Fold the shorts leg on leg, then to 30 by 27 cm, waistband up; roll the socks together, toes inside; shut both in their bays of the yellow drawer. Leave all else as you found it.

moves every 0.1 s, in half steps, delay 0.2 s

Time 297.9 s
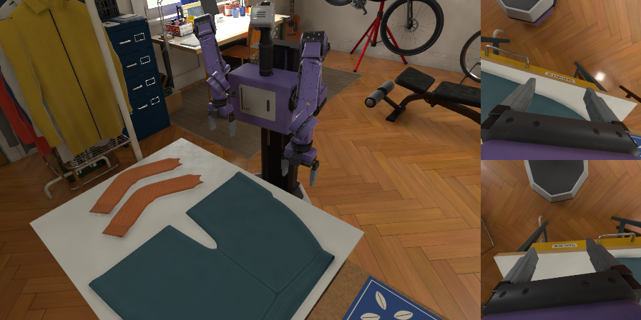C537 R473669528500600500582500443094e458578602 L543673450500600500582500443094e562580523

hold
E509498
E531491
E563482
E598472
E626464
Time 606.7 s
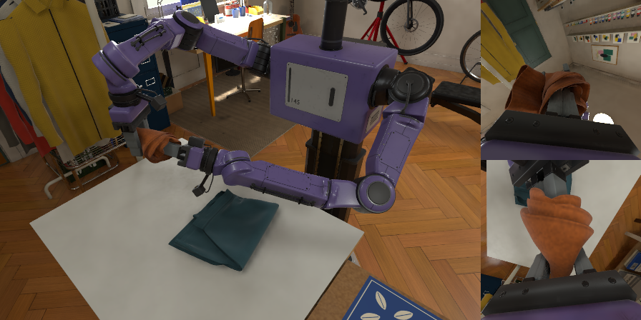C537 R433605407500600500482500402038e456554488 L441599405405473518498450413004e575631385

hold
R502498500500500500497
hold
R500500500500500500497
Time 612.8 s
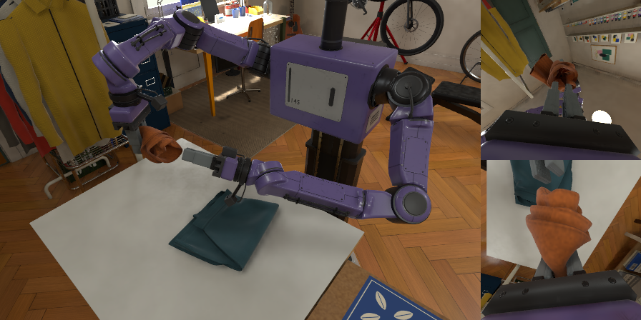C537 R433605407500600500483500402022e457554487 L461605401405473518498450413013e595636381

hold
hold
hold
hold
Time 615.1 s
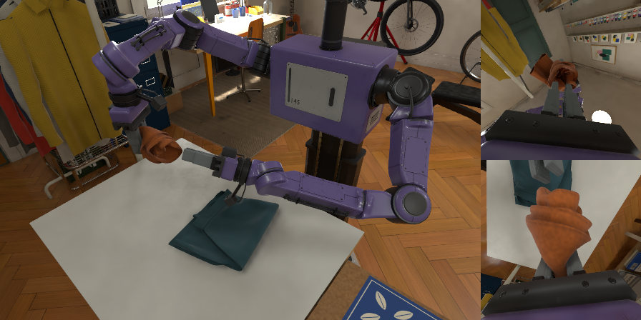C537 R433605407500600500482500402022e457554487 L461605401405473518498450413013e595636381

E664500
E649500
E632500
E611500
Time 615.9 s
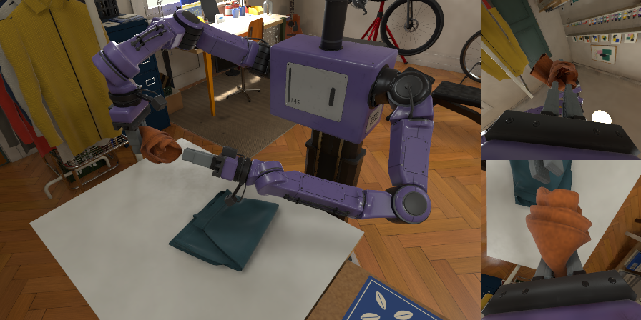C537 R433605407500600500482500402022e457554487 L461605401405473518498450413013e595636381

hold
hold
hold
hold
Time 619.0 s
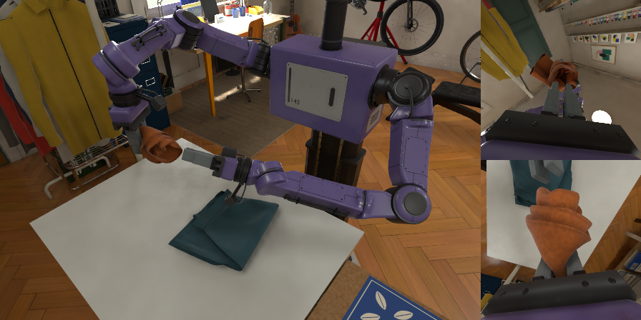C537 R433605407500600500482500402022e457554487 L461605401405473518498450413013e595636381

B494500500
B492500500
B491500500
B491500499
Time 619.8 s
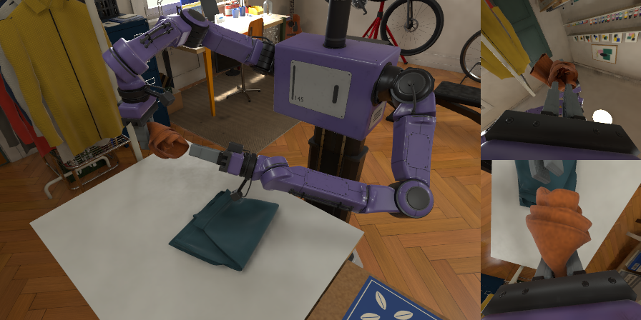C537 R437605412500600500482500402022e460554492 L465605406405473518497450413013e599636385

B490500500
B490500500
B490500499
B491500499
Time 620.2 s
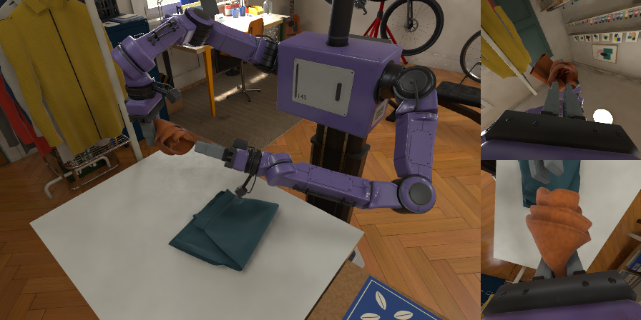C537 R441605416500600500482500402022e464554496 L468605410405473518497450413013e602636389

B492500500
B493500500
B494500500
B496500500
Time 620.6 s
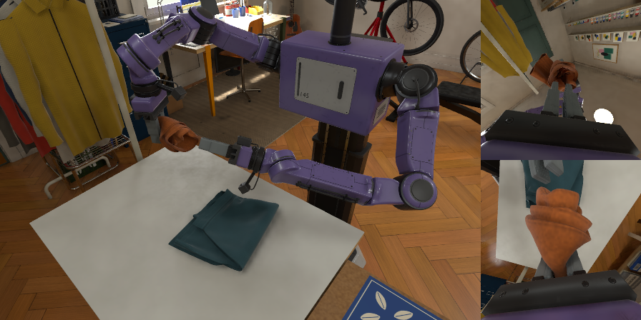C537 R443605419500600500481500402022e466554499 L471605412405473518497450413013e604636392

B497500500
hold
hold
B498500500
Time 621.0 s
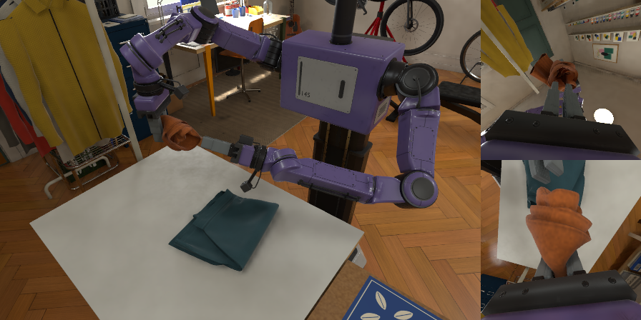C537 R444605420500600500481500402022e467554500 L471605413405473518497450413013e605636393

B497500500
B495500500
B494500500
B493500500
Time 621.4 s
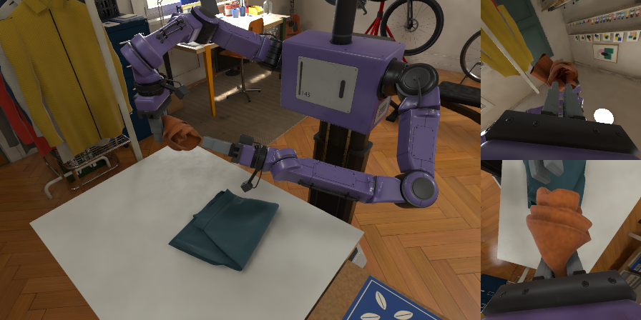C537 R444605420500600500481500402022e468554501 L472605414405473518497450413013e606636394

B492500500
B491500500
B490500500
B489500499
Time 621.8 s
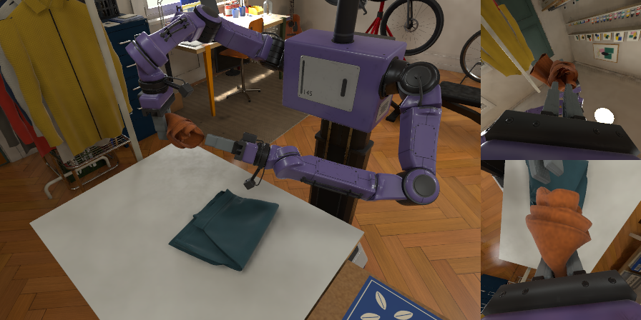C537 R446605423500600500481500402022e470554503 L474605417405473518497450413013e608636396

B489500499
B489500499
B490500500
B490500500
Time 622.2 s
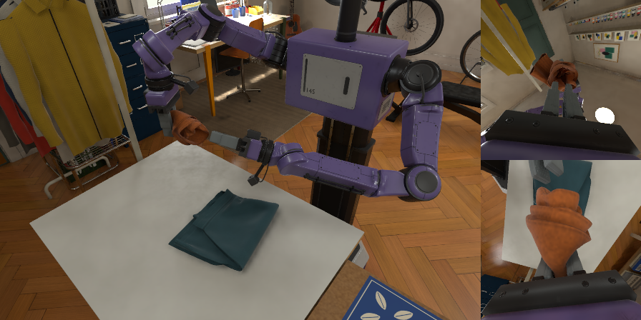C537 R449605427500600500481500402022e473554507 L477605421405473518497450413013e611636400

B490500500
B491500500
B492500500
B493500500
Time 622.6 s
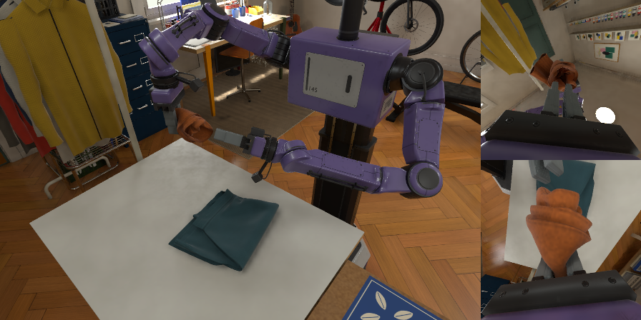C537 R452605430500600500481500402022e476554510 L480605424405473518497450413013e614636403

B494500500
B496500500
B497500500
hold
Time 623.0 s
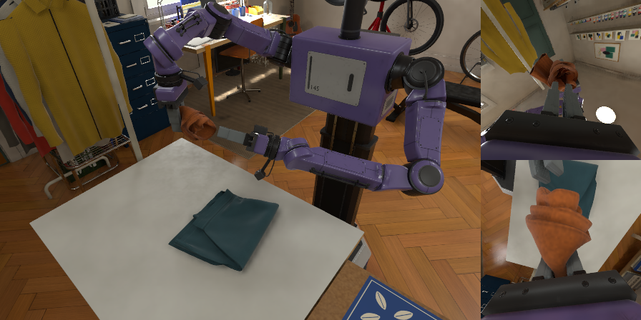C537 R454605432500600500481500402022e477554512 L481605425405473518497450413013e615636405

hold
B499500500
B497500500
B495500500
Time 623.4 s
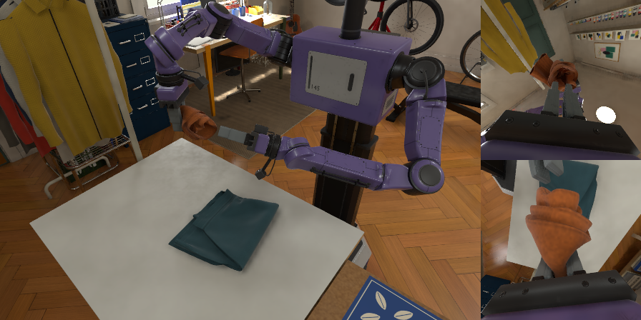C537 R454605432500600500481500402022e478554512 L482605426405473518497450413013e615636405

B493500500
B492500499
B491500499
B491500500
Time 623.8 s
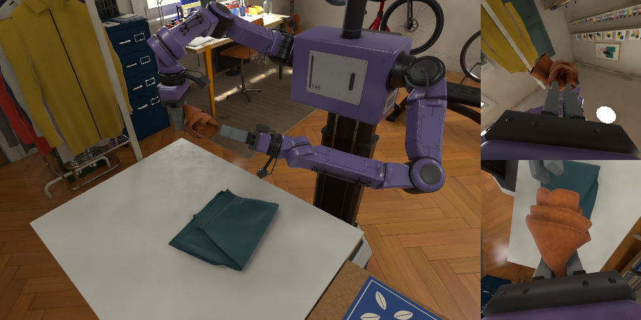C537 R455605434500600500481500402022e479554514 L483605427405473518497450413013e617636406

B490500500
B490500500
B489500500
B489500500
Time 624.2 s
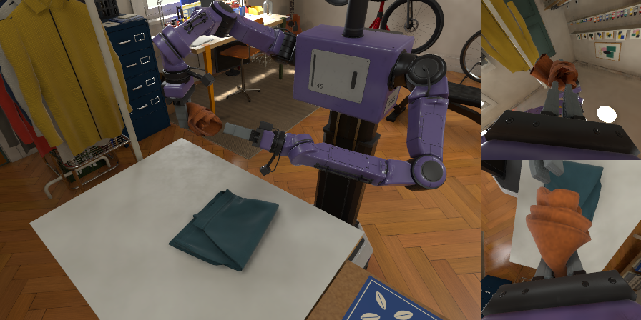C537 R458605437500600500481500402022e482554518 L486605431405473519497450413013e620636410

B489500499
B490500499
B491500500
B491500500
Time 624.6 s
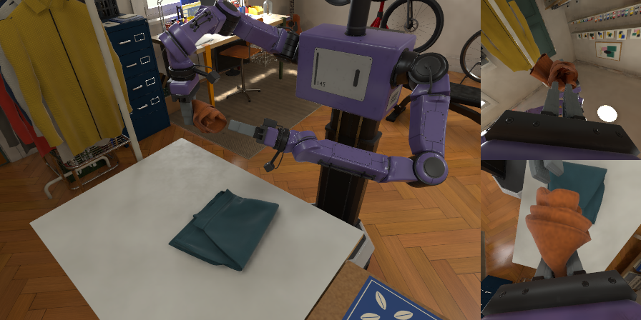C537 R461605441500600500481500402022e485554521 L489605435405473519497450413013e622636413

B492500500
B494500500
B495500500
B496500500
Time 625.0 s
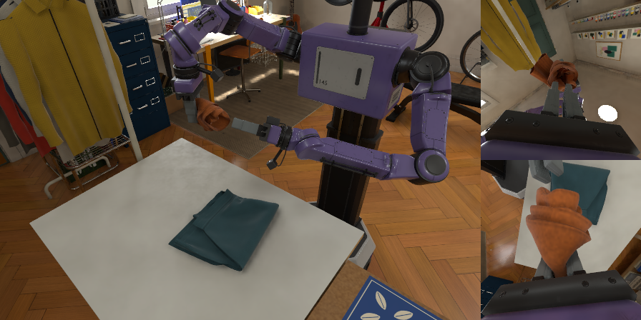C537 R463605443500600500481500402022e487554524 L491605437405473519497450413013e625636416

hold
hold
B499500500
B497500500
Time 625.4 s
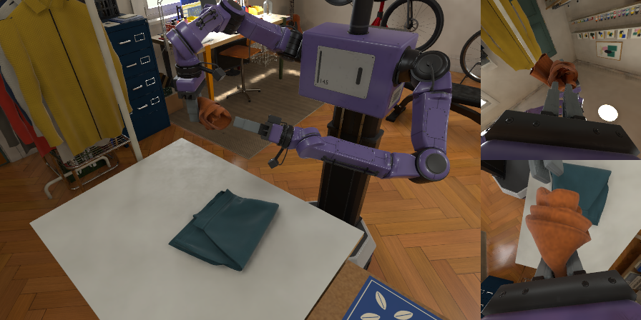C537 R464605444500600500481500402022e488554524 L492605438405473519497450413013e625636417

B496500500
B495500500
B493500500
B492500499
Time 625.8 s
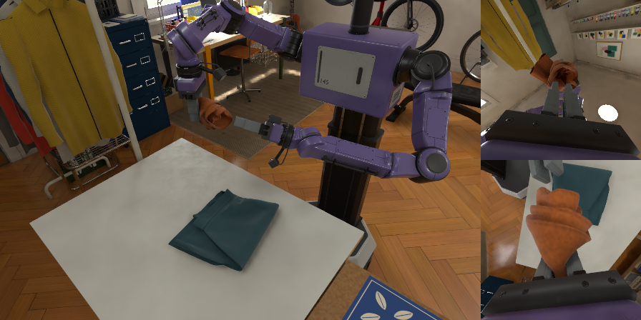C537 R465605445500600500481500402022e489554525 L493605439405473519497450413013e626636418

B491500499
B491500500
B490500500
B489500500
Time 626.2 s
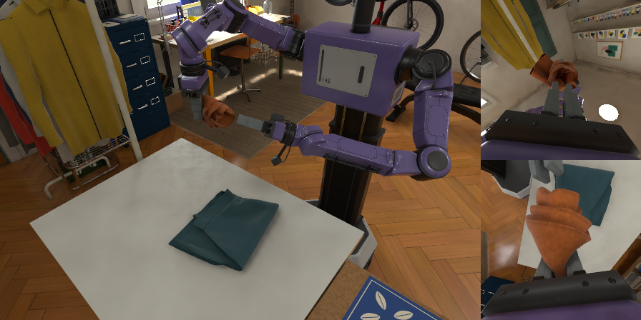C537 R467605448500600500481500402022e491554528 L495605442405473519497450413013e628636420

B489500500
B489500500
B490500499
B490500499
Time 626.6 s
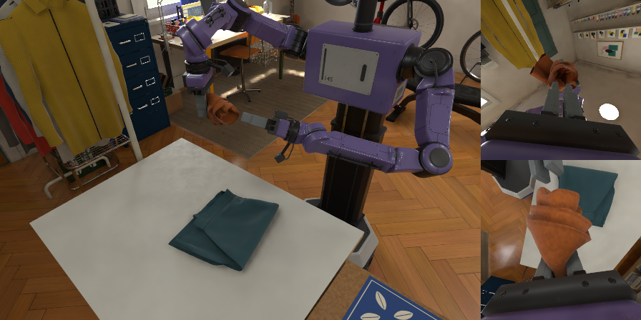C537 R470605452500600500481500402022e494554532 L498605445405473519497450413013e631636424

B491500500
B491500500
B493500500
B494500500
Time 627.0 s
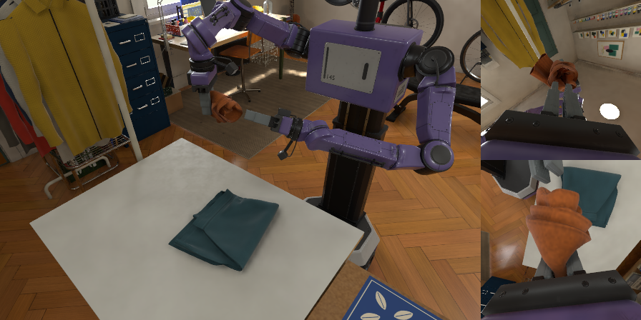C537 R472605454500600500481500402022e496554534 L500605448405473519497450413013e633636426

B495500500
hold
B498500500
hold
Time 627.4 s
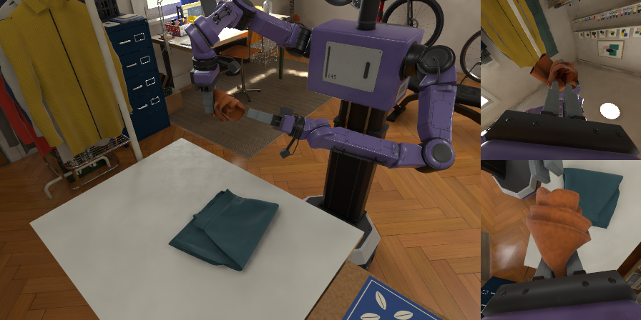C537 R474605456500600500481500402022e498554536 L502605450405473519497450413013e635636428

B498500500
B498500500
B496500500
B494500500
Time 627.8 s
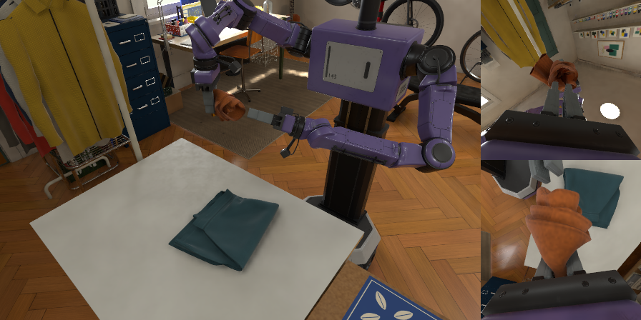C537 R474605457500600500481500402022e498554537 L502605450405473519497450413013e635636429

B493500500
B492500500
B491500499
B490500499
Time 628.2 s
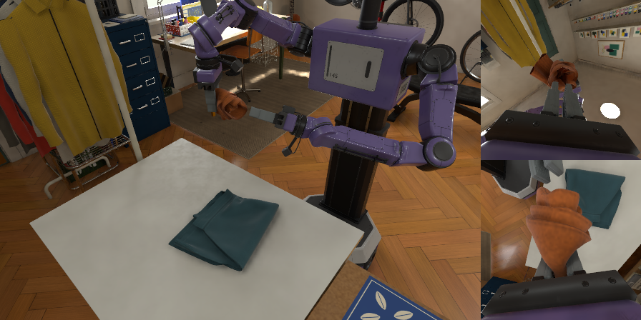C537 R476605459500600500481500402022e500554539 L504605452405473519497450413013e637636431

B490500500
B489500500
B489500500
B489500500
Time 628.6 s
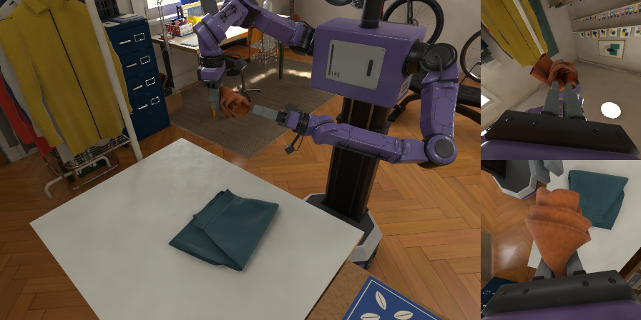C537 R479605462500600500481500402022e503554542 L507605456405473519497450413013e640636434

B490500500
B490500499
B491500499
B492500500
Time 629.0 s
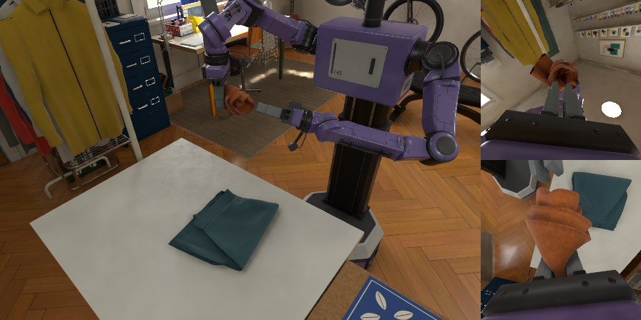C537 R481605465500600500481500402022e505554545 L509605459406473519497450413013e642636437

B493500500
B494500500
B495500500
hold
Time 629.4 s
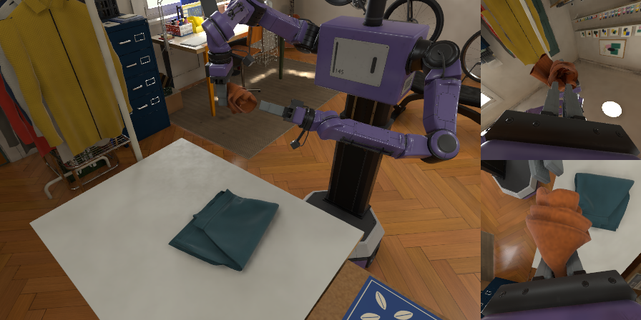C537 R484605468500600500480500402022e508554548 L511605462406473519496450413013e645636440

B498500500
hold
B498500500
B498500500
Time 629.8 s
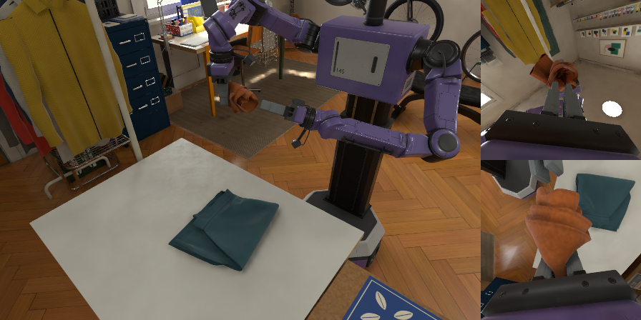C537 R484605469500600500480500402022e509554549 L512605462406473519496450413013e646636440

B496500500
B494500500
B493500500
B492500500
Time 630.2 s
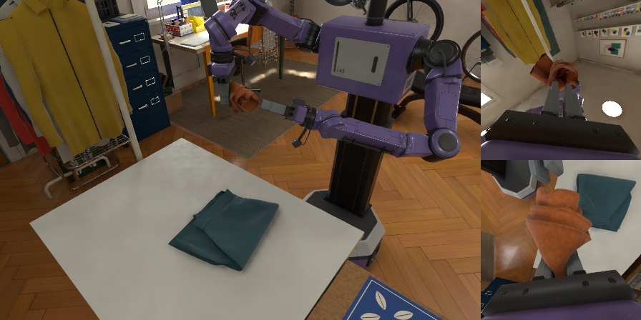C537 R485605470500600500480500402022e509554550 L513605463406473519496450413013e646636441

B491500499
B490500499
B490500500
B489500500
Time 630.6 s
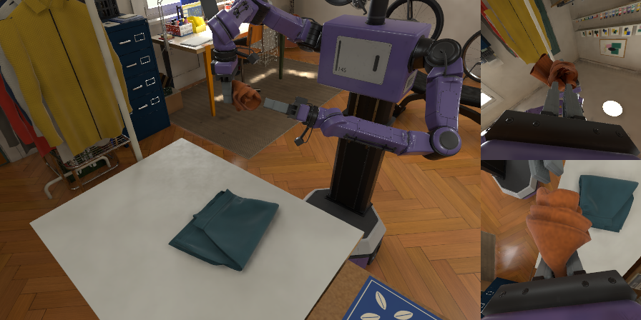C537 R487605472500600500480500402022e511554552 L515605466406473519496450413013e648636444

B489500500
B489500500
B490500500
B490500499
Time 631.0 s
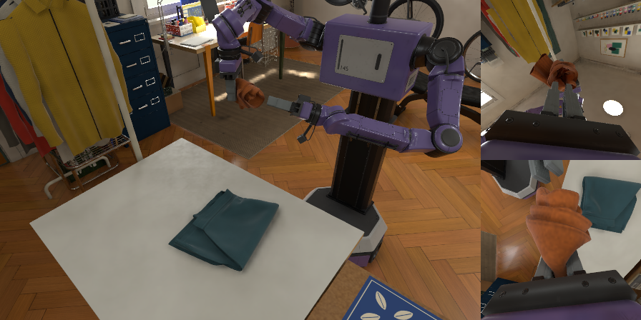C537 R491605476500600500480500402022e515554556 L518605470406473519496450413013e652636448

B491500499
B491500500
R500498500500500500497 B493500500
B494500500
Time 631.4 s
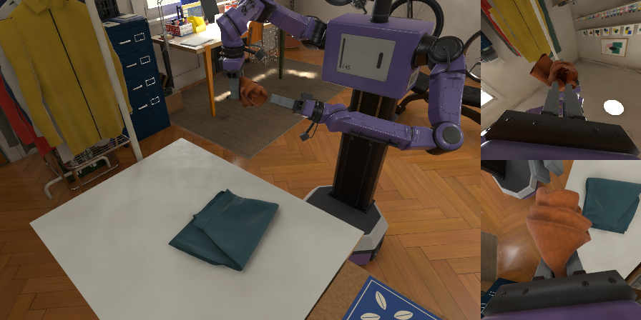C537 R493605479500600500480500402022e517554559 L520605473406473520496450413013e654636450

R500500500 B496500500
B497500500
hold
B498500500
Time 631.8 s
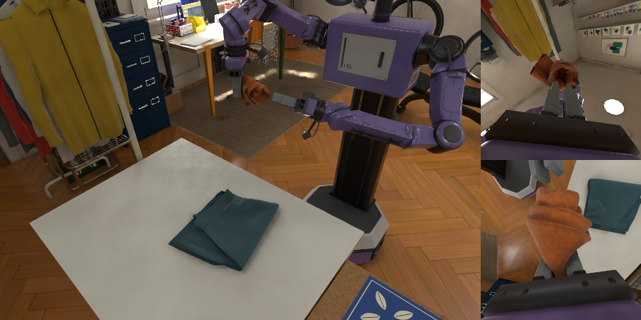C537 R494605481500600500480500402022e519554561 L522605474406473519496450413013e656636452

B497500500
hold
hold
hold
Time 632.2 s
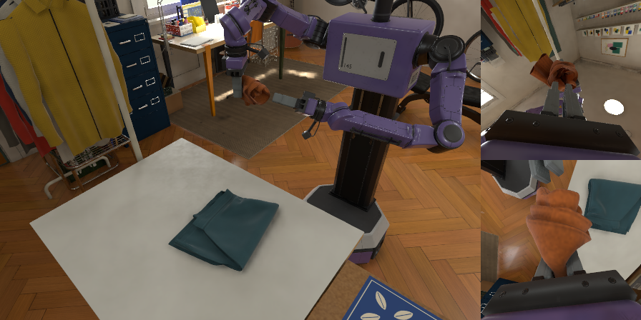C537 R495605481500600500480500402022e519554562 L523605475406473520496450413013e656636453

hold
hold
hold
R501498501
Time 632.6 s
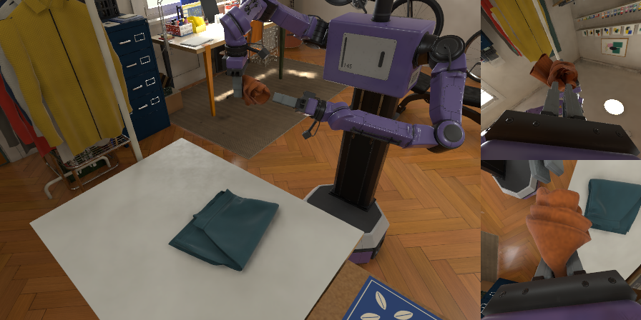C537 R495605481500600500480500402022e520554562 L522605475406473519496450413013e656636453

hold
hold
hold
R500508500e500508500 L500508500e500508500
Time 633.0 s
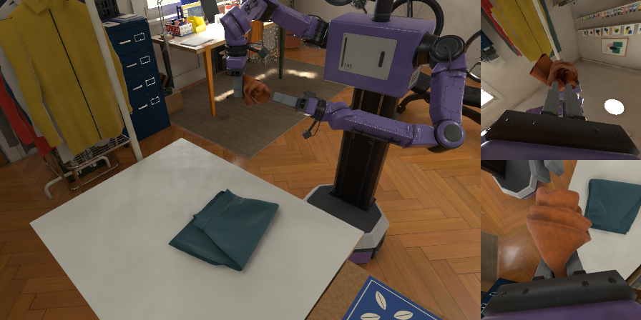C537 R495605482500600500480500402022e520554562 L523605475406473520496450413013e656636453

R501520501e500522500 L501520501e500522500
R501540501e500540500 L500538500e500538500
R500556500e499552501 L500556500e500548497
R499568499e499558501 L499568499e503550494
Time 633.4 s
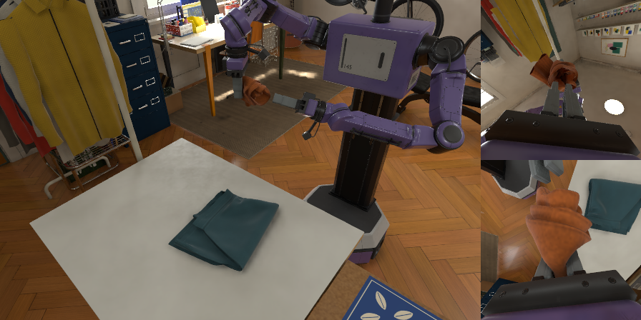C537 R495607482500600500480500402022e520555562 L523607475406473520496450413013e656637453

R499566499e499558501 L500566500e503552494
R500564500e499558501 L500564500e501552496
R501558501e500558500 L501558501e500554497
R501558501e500558500 L500560500e501556499
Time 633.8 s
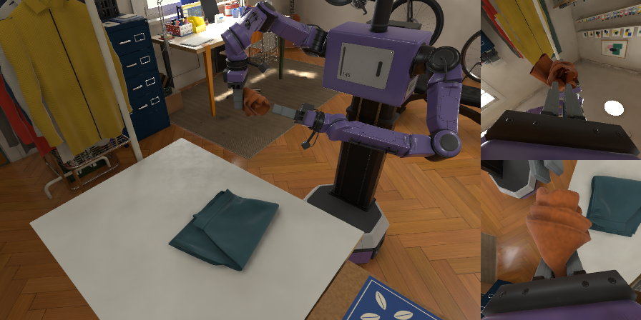C537 R495617482500600500480500402022e519563562 L523617475406473519496450413013e656644452

R500554500e500558500 L500556500e500558500
R500556500e500556500 L500556500e500558500
R500554500e500556500 L500554500e499558501
R501552501e500556500 L500552500e500558503
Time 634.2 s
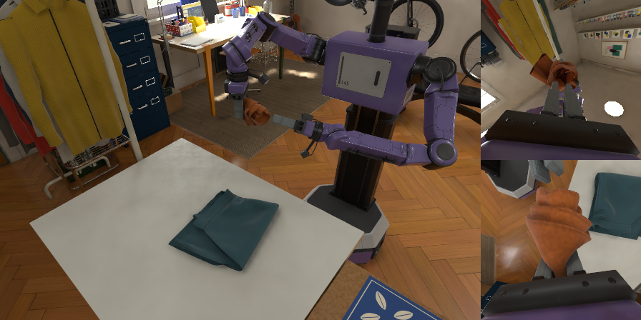C537 R495626482500600500480500402022e519572562 L523626475406473519496450413013e656653452

R501542501e503552500 L500544500e497562506
R500528500e503538500 L500530500e497550506
R501514499
hold
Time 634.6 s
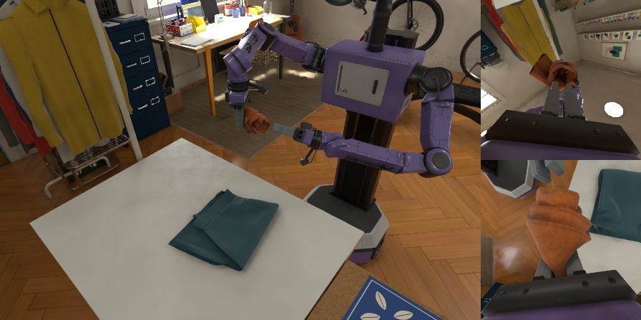C537 R495634482500600500480500402022e519583562 L522635475406474520496450413013e656664452

hold
L501500501
hold
hold
R500502508500502500494 L509504511497498497527
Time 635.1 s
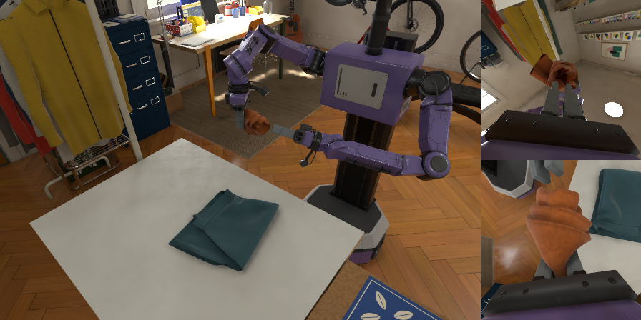C537 R495635482500600500480500402022e520584562 L523635475406473520496450413013e656666453

R502504518500504500500 L519510520493496493500
R501506531500508500500 L531522531488492486500
R503508541500512500500 L538530538484486479500
R503510549500514500494 L544540541479482475500
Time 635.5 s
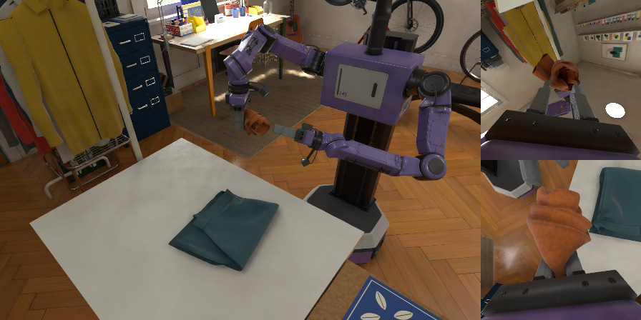C537 R495636484500600501479500402020e519583564 L525636478405477519496448415040e657673460

R502514554500516500500 L547546541479480472500
R501514555500516500500 L544550538476480473500
R499516557500518500500e485502560 L540554537476480473500
R499516557500518500500 L534556534475480471500
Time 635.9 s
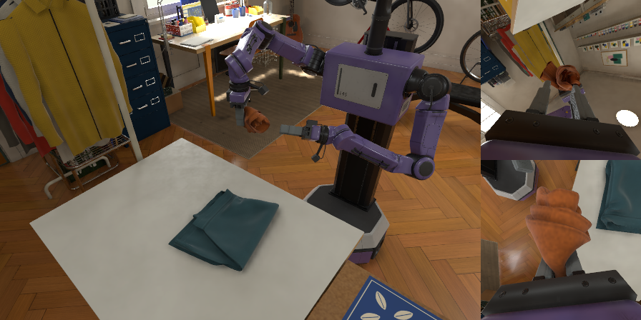C537 R495637490499600500472500404020e518582570 L531642484401490513495440420040e660683474

R497518557501518499500 L529560530476480470500
R495518555501516499500 L524562525476480470500
R496516551501516499500 L518560516476480473500
R497512535500512500500 L512542508484486479500e506500503
